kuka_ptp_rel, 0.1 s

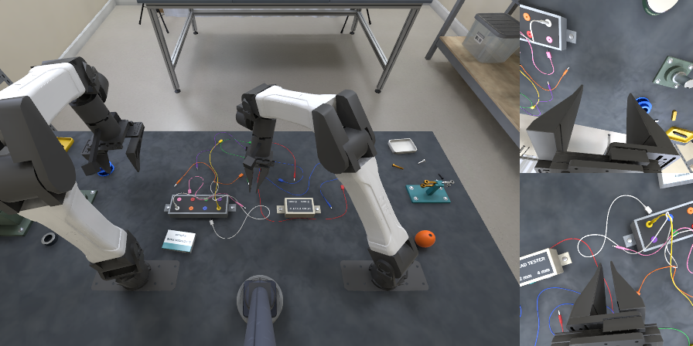R joints 41 47 65 84 65 44, 277 17 50, -46 15 -87, 13 99 10, 15. L joints -14 4 102 74 87 -12, 298 360 114, 0 -5 -100, -4 100 -5, 75. Head 0 54. Camera -87 0 635, 58 0 -81, 0 -100 0

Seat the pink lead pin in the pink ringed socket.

R: PTP_REL {A1 1.70, A2 0.24, A3 -1.95, A4 0.44, A5 2.06, A6 -3.10}
